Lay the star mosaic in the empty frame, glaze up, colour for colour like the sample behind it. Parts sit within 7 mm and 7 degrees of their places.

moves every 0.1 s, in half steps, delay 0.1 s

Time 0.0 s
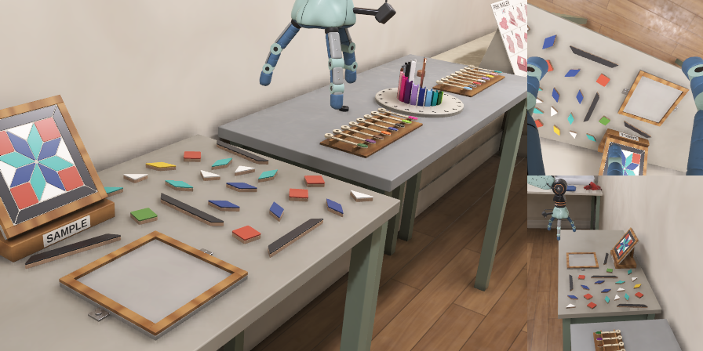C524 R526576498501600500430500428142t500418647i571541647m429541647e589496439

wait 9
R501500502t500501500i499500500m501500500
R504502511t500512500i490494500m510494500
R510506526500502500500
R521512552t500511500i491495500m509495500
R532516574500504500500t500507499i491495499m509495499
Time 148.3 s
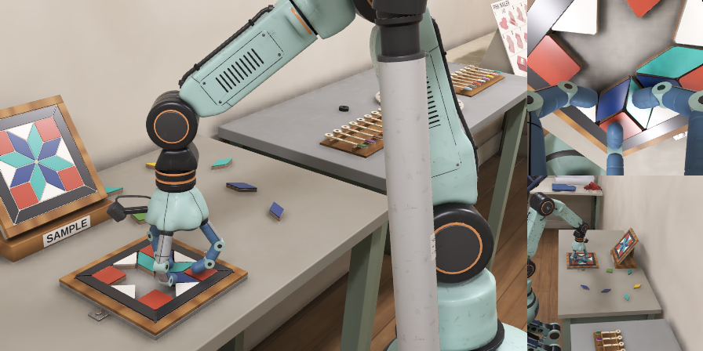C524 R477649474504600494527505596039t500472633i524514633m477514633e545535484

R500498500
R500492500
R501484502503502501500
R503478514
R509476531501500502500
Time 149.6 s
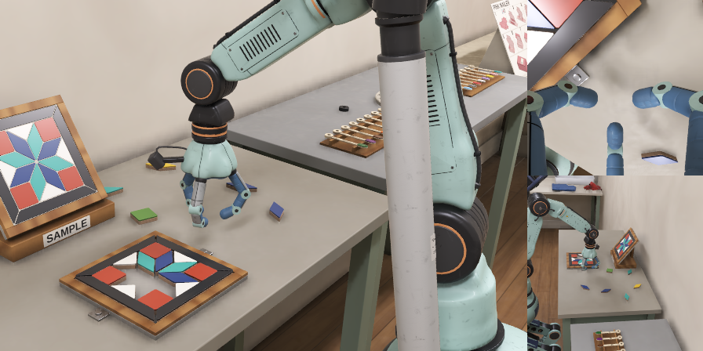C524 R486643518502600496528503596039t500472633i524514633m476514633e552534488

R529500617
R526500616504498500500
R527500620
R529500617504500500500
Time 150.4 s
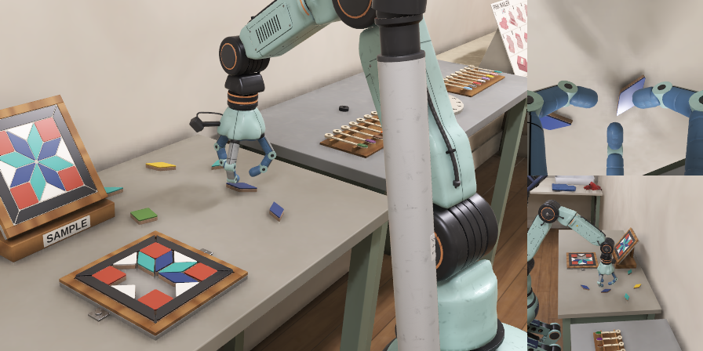C524 R497646564500600499527501596039t500472633i524514633m476514633e545541504

R503538520503500501500
R502532506
R500516500
R500504500
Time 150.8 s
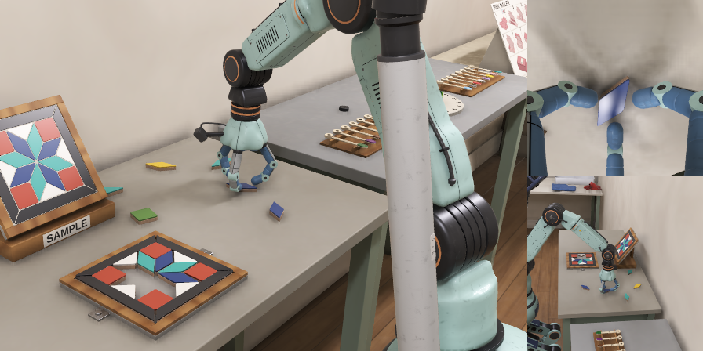C524 R498652566500600500527500596039t500472633i524514633m476514633e543543507

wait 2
R502502499500498500500t500507500i496497500m504498500
R502504499500496500500
R502502499i496497500m504498500
Rt500504499i495498500m504497500
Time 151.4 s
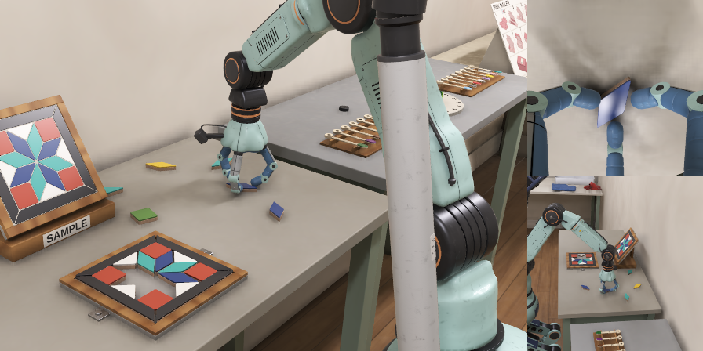C524 R498653566500600500525500597031t500478633i521512633m479512633e543543507

Rt500498499i499500500m504497500
Rt500500498i497499498m502498498
Ri498498498m502498498
Rt500503499i497498498m502499498
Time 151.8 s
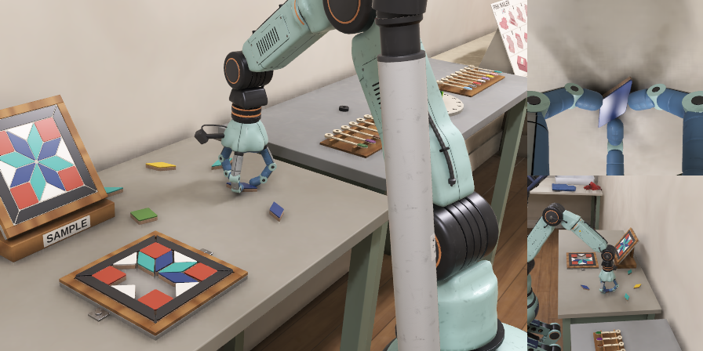C524 R498653566500600500525500597028t500477632i519511633m482511633e543543507

hold
R500498500
R500496500t500502500i498497499
R500494500m501498499
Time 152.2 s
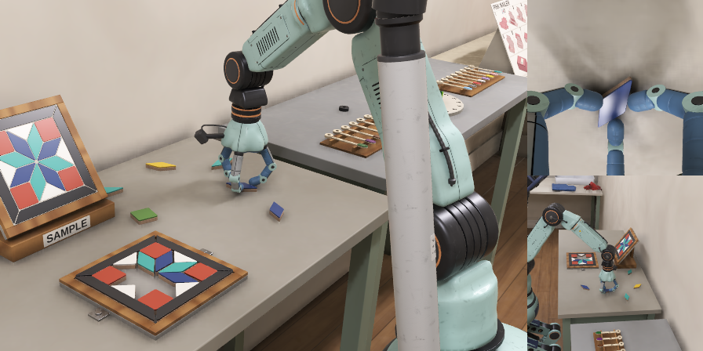C524 R498652566500600500525500597028t500478633i518512632m482511632e543543507

R500488500
R499480498
R495470487
R487464471
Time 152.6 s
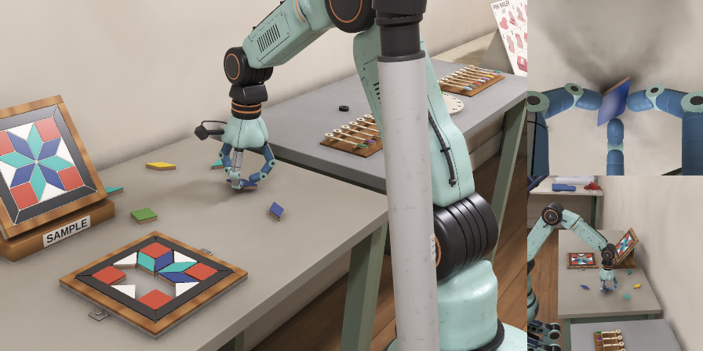C524 R498648565500600500525500597027t500477633i518511632m482511632e544541505

R474470441
R460480417
R452490400
R450498393
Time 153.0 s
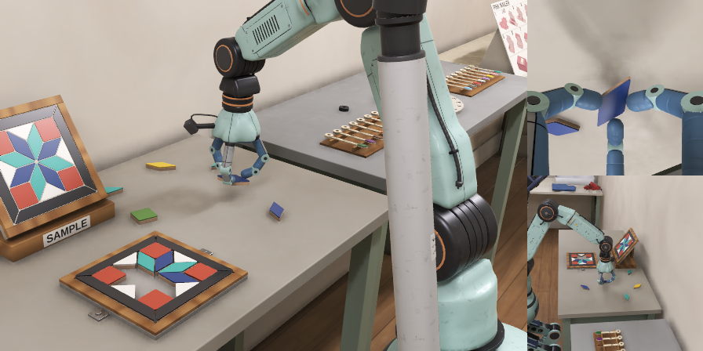C524 R491643551500600501525499597027t500477633i518511632m482511632e547538497

R449500391498498501500
R447500387
R448500389
R448502389
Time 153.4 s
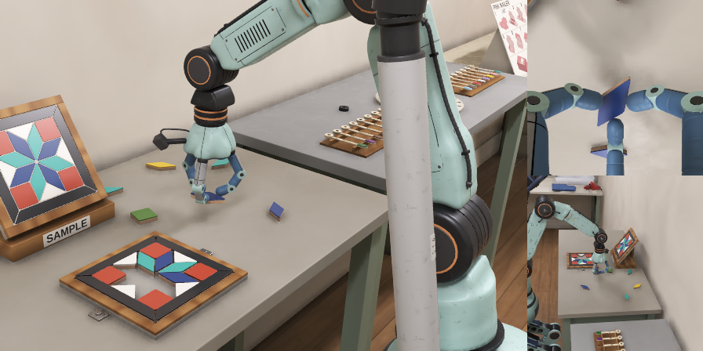C524 R479643524500600501524499597027t500477633i518511632m482511632e547536491

R448502389
R448500389i499498499m500498500
R448500389
R449502391497498499500
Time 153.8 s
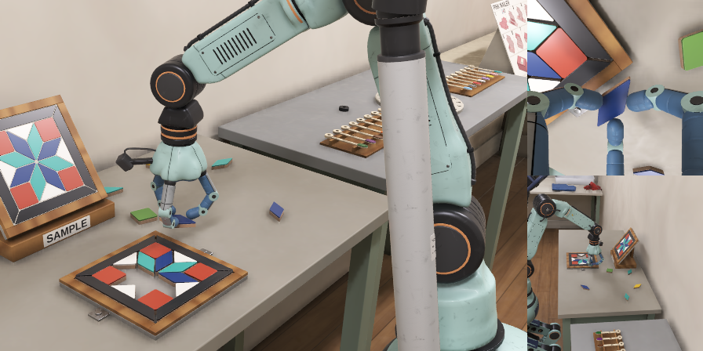C524 R469643503500600501524499597027t500477633i518511632m482511632e543537487

R451500397
R457502407
R469510433
R480518458
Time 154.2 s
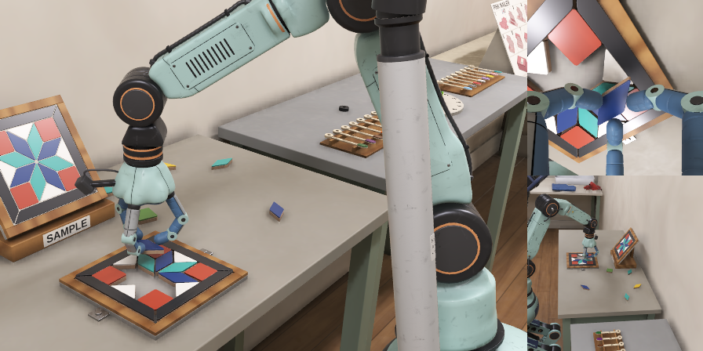C524 R460643482501600501523499597028t500477633i518511632m481510632e536539484

R490514480
hold
hold
hold
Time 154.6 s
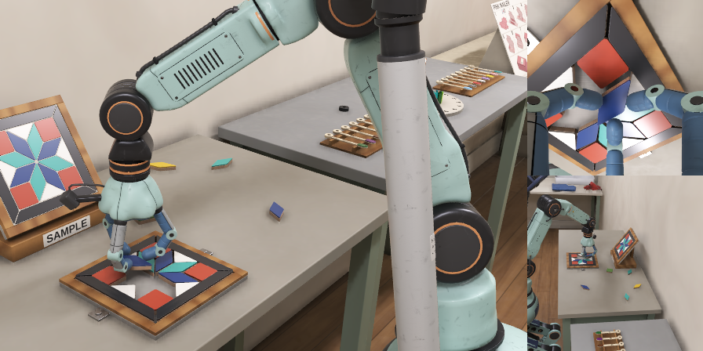C524 R458646478500600500523499597028t500477633i518511632m481510632e534540483

R498502501
R498506501498502501500
R500512500
R500514500
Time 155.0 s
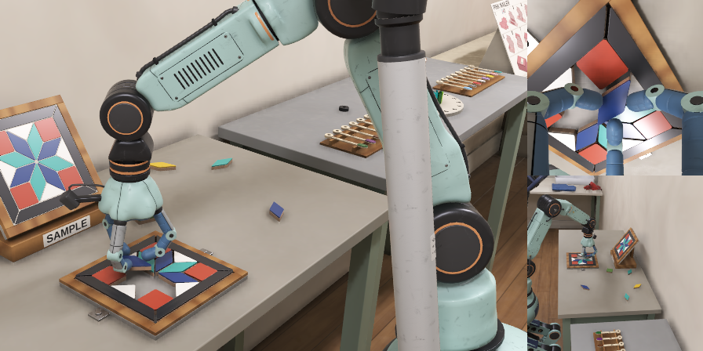C524 R458647478500600500524500597028t500477633i518511632m481510632e533541483

R501514502
R500510504
R499504503
hold
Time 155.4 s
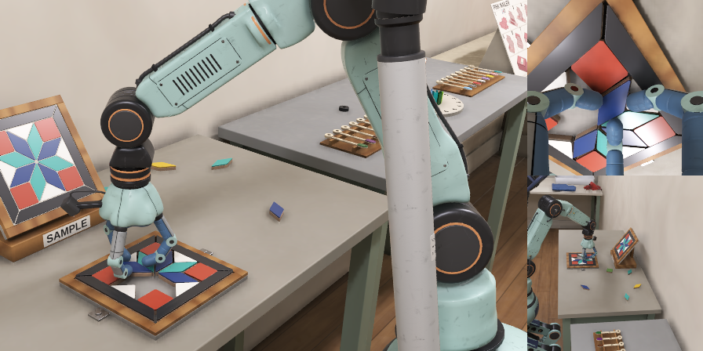C524 R458649478500600500524500597028t500477633i518511632m481510632e532541483

hold
Rt500501499i500499500m500499500
Rt500501500i499500500m501500500
Rt500498500i502501500m498501500
Rt500495500i504502500m496502500
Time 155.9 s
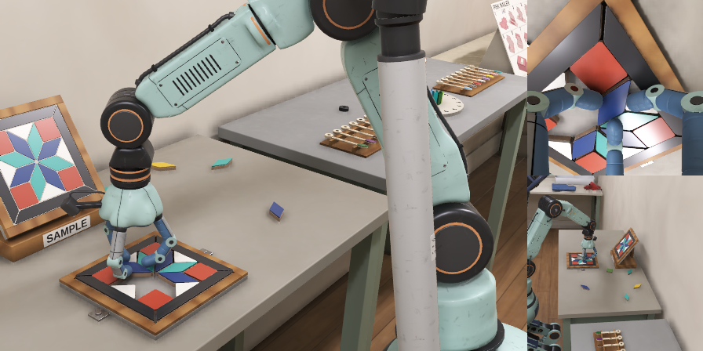C524 R458649478500600500524500597028t500477633i518511632m481511633e532541483

Rt500494500i505503500m495503500
Rt500496500i504502500
Ri503501500
Rt500500499
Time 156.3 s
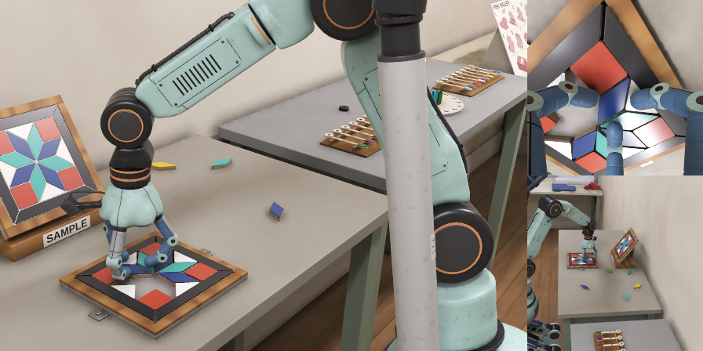C524 R458649478500600500524500597039t500472633i524513632m476513633e532541483

hold
hold
R500496500
R500488500
R503480507
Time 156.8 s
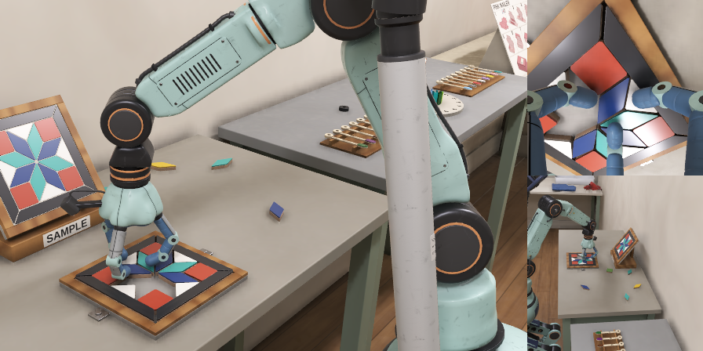C524 R458648478500600500524500597039t500472632i524513632m476513633e533541483

R508474521
R512476545502500499500
R517488575
R523498596500498500500
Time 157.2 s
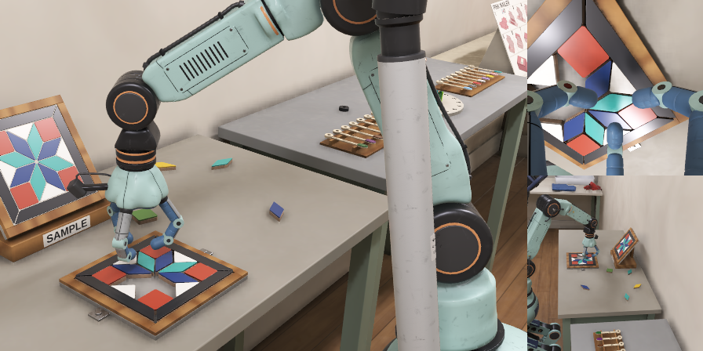C524 R460644488500600500524500597039t500472632i524513632m476513633e537539485

R528500609
R529500613502498499500
R529500613502496499500
R528500615
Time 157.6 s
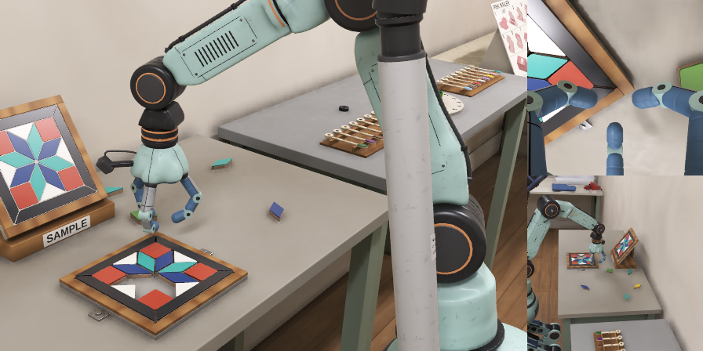C524 R466644512500600499522501598039t500472632i524513632m476513633e539539491

R528500615502498499500
R530500615503498501500
R529500613503498501500
R528498615502498499500
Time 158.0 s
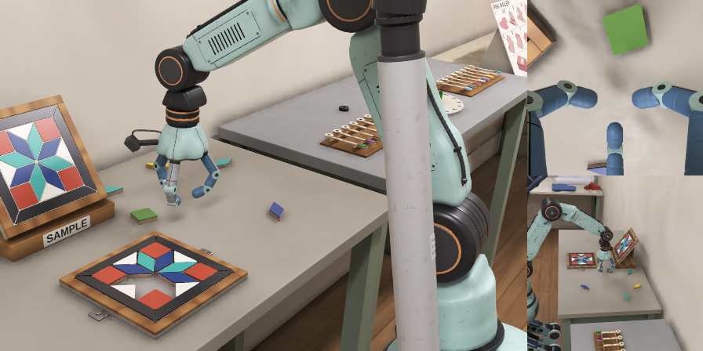C524 R472644538499600500520501598039t500472632i524513632m476513633e539541497

R527500614502498499500
R529500613502498499500
R531500617502498499500
R527500614502498499500
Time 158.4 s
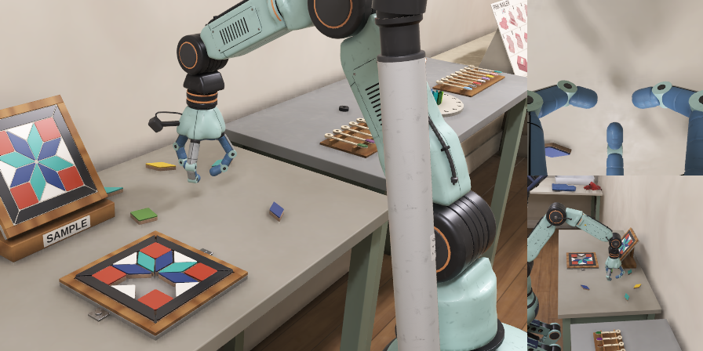C524 R479643566500600499519501598039t500472632i524513632m476513633e536546508

R527500614502498499500
R528502609502498499500
R526506604502498499500
R520516582503498501500
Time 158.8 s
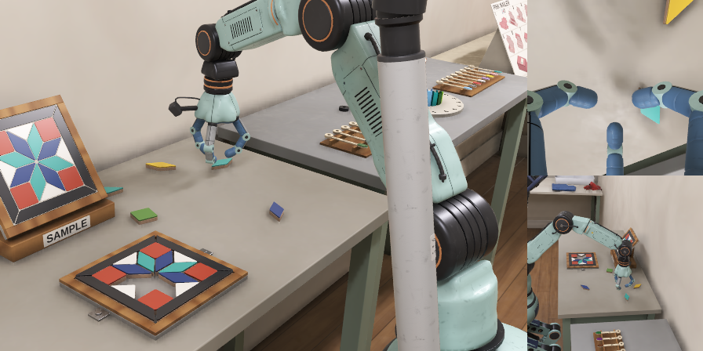C524 R484644587500600499517501598039t500472632i524513632m476513633e534555521

R514532555
R507538530
R502534512
R501522502
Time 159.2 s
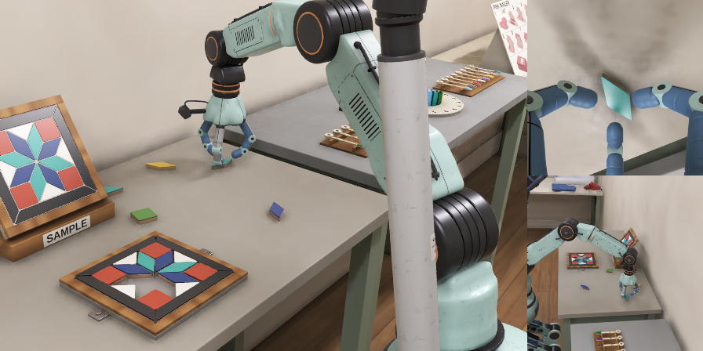C524 R486651595499600500517500599039t500472632i524513632m476513633e533560527

R500510500
hold
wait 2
Rt500506500i496498500m505498500
hold
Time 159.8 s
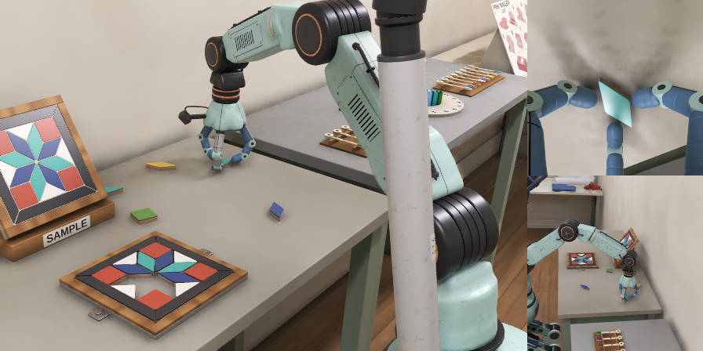C524 R486652595499600500517500599039t500472632i524513632m476513633e533560527

Ri496498500m504498500
Rt500503500i496498500m504497500
Rt500502500i496498500m504497500
Rt500503500i496498500m504497500
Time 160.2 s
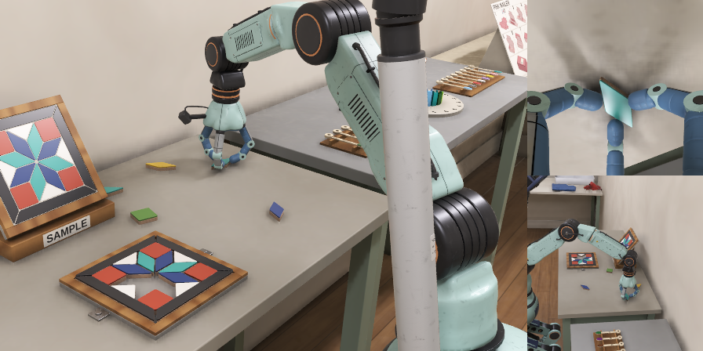C524 R486652595499600500517500599028t500478633i519511633m481510633e533560527

Rt500499499i498499498m502499498
Rt500500499i497498498m503499497
Rm503500497
hold
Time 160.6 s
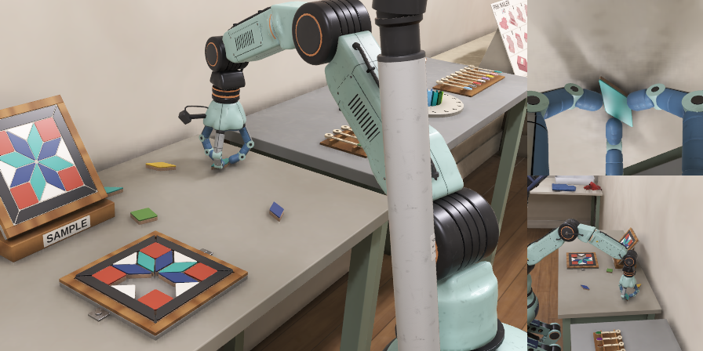C524 R486652595499600500517500599028t500478632i519511632m482509632e533560527

hold
R500498500
R500496500m503501499
R500494500
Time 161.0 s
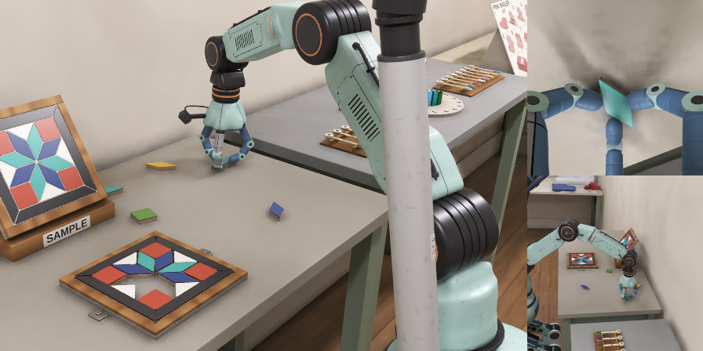C524 R486652595499600500517500599028t500478632i520510633m482510632e533560527

R500492500
R500486500
R499476492499496498500
R497464475499492498500
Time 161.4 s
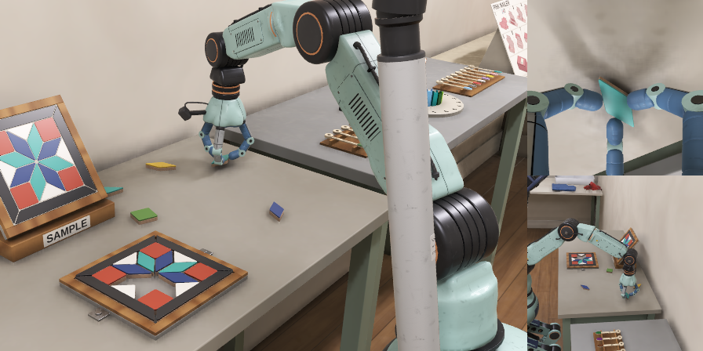C524 R486649595500600500516500599028t500478632i520511633m482510632e533559526

R494466449500486500500
R491474418500478500500
R488486393500472500500
R486494382500468500500
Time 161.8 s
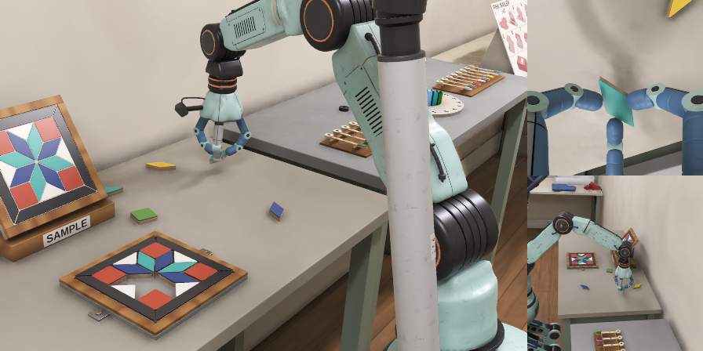C524 R484643578500600501501499600028t500478632i520511633m482510632e536550515

R486500375500464500500
R487500373497464499500m502500500
R488500374497466499500
R486500375498466501500i496498498
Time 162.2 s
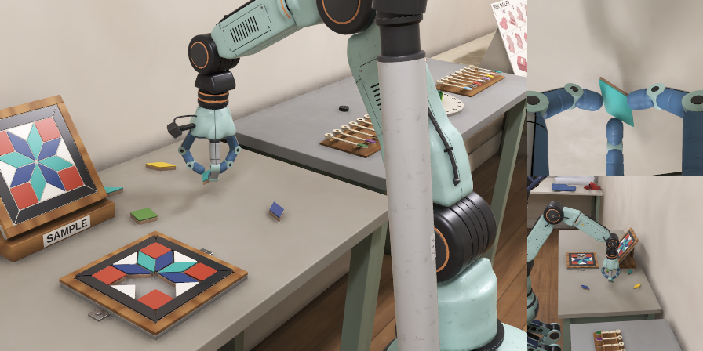C524 R482643551500600501474499597028t500478632i520511633m482510633e541541500

R486500375498466501500m502500499
R485500373497464499500
R484500376497464499500
R485502373498466501500
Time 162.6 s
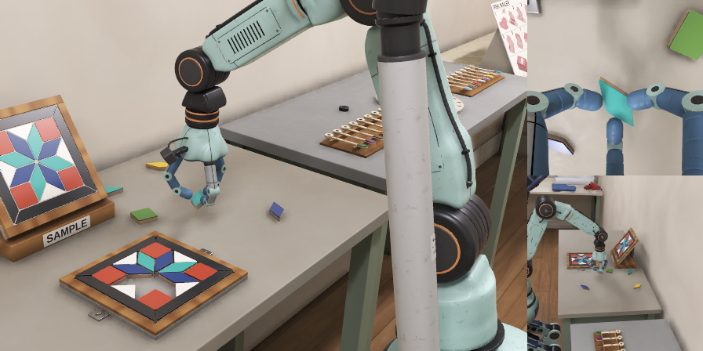C524 R479643523500600501449499586028t500478632i520511633m482510633e547536491

R485502373498466501500
R484500371497464499500
R484500376497464499500
R484500376498466501500i496498497
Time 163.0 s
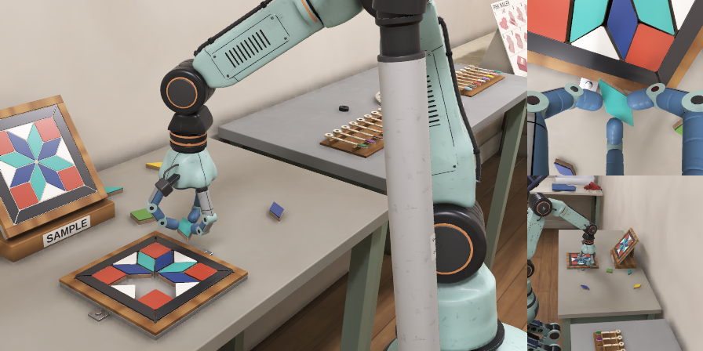C524 R476643496500600501428499569028t500478632i520511633m482510633e550534486

R485500380498468501500
R485500386497468499500
R487504409497474499500
R490514440498484501500
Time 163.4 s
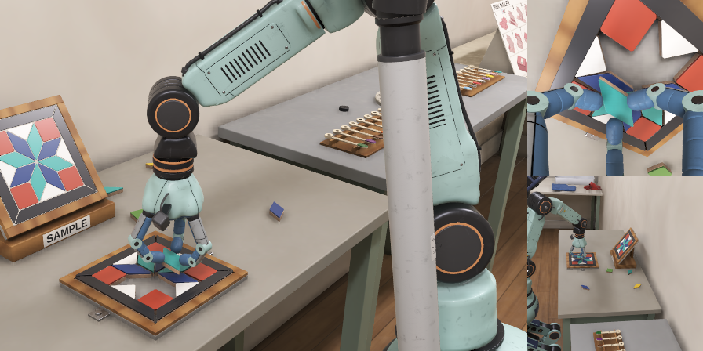C524 R473644470500600501413499550028t500477632i520511632m482510633e547535483

R494516466498492501500i497498498
R497508486
hold
hold
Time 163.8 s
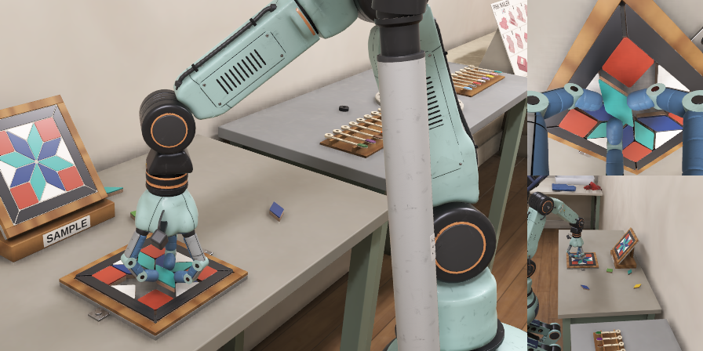C524 R473646467500600501412499548028t500477632i520510632m482510633e545535482

R499502498498502501500
R499506496500506500500
R499512498
R500514500
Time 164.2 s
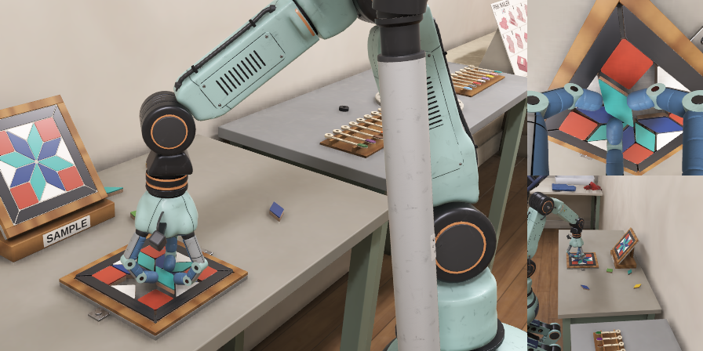C524 R473647467500600500413499550028t500477632i520510632m482510633e544536482

R503512501
R503510501
hold
hold
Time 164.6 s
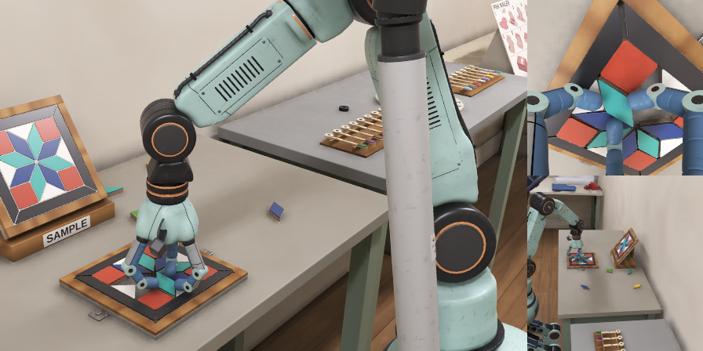C524 R473649467500600500413499550028t500477632i520510632m482510633e543536482

hold
Ri498499499m501500500
Rt500501500i499500500m501500500
Rt500498500i502501500m498501500
Rt500495500i504502500m496502500
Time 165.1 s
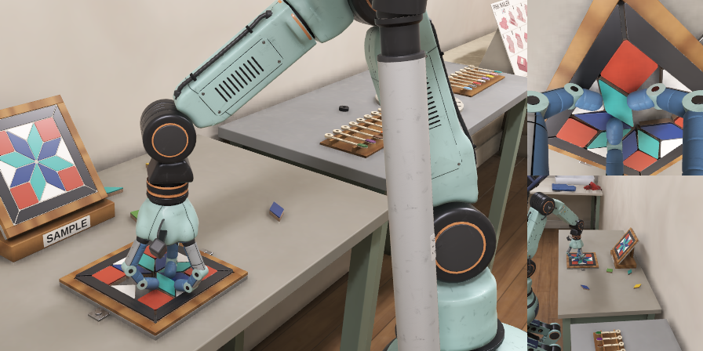C524 R473649467500600500413499550028t500477632i520511632m482510633e543536482

Ri505502500m494503500
Ri503502500m495503500
hold
hold
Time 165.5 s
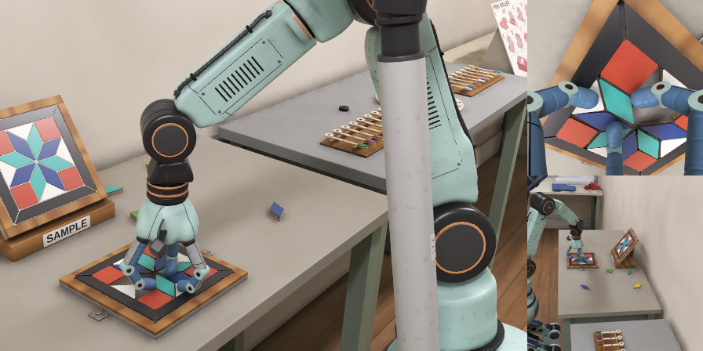C524 R473649467500600500413499550039t500472632i524513632m476513633e543536482

Ri500501500
hold
R500496500
R500488500
R504480505500498500500
R511472517500494500500
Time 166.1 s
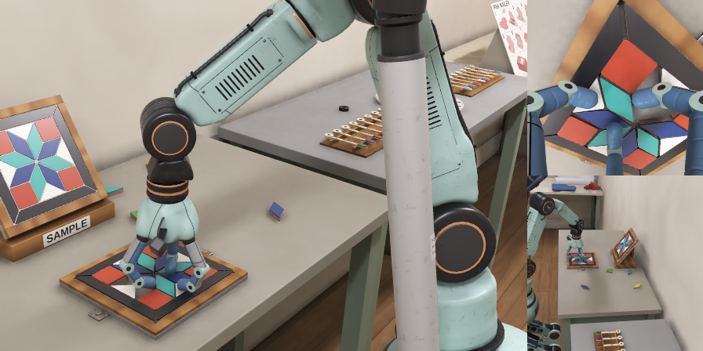C524 R473647467500600500413499550039t500472632i524514632m476513633e545535482

R524474542500490500500
R540486568500482500500
R552498589500476500500
R558502600502474499500
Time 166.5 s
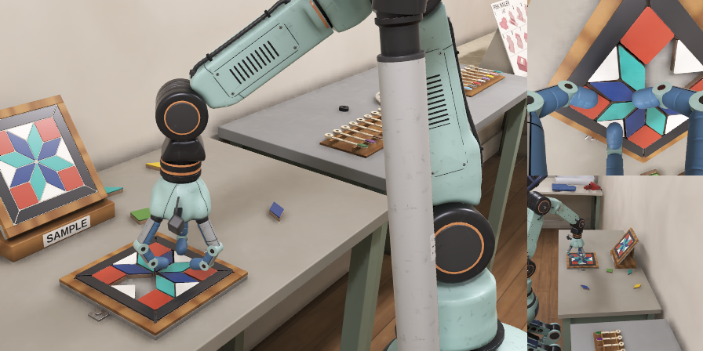C524 R480643478499600500409499541039t500472632i524514632m476513633e555533484

R562500605502472499500
R563500607502470499500
R561500607502470499500
R561500606504472499500
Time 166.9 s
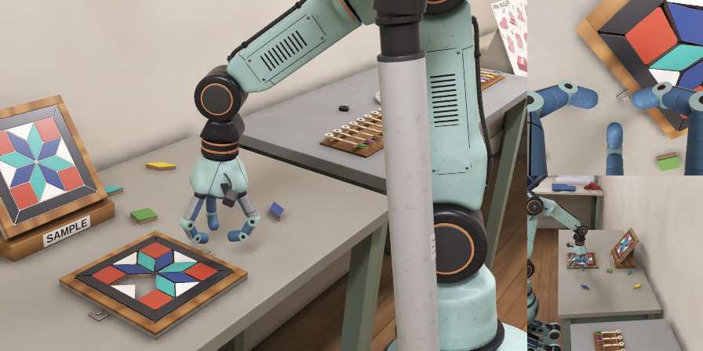C524 R493643501499600499402499520039t500472632i524514632m476513633e564531483

R561500607504472499500
R563500607503472497500
R561502606503472497500
R556506599502474499500
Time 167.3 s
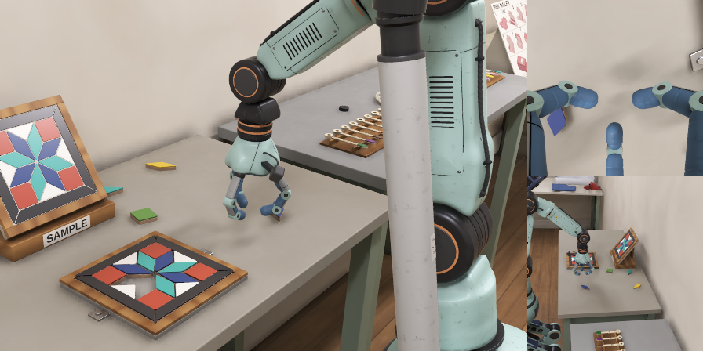C524 R508643527499600499400499496039t500472632i524514632m476513633e563531482

R544518579502478499500
R530532553504486499500
R517538530504492499500
R506534511
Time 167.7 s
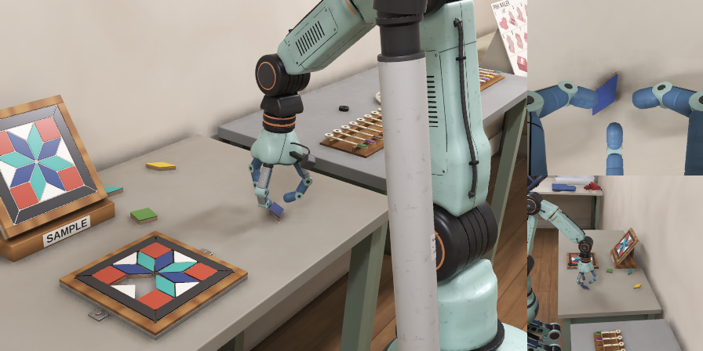C524 R514648539499600500401499485039t500472632i524514632m476513633e559532486

R501524502
hold
hold
hold
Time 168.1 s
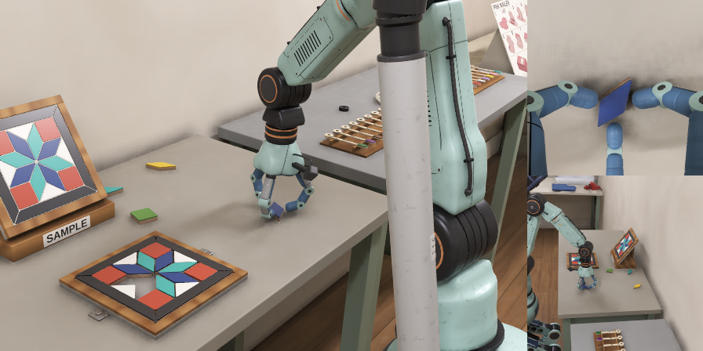C524 R515652540499600501401500484039t500472632i524514632m476513633e557533488

R498502501t500505500i496498500m505498500
hold
Rt500505500i496498500m505498500
Rt500503500i496497500m505497500
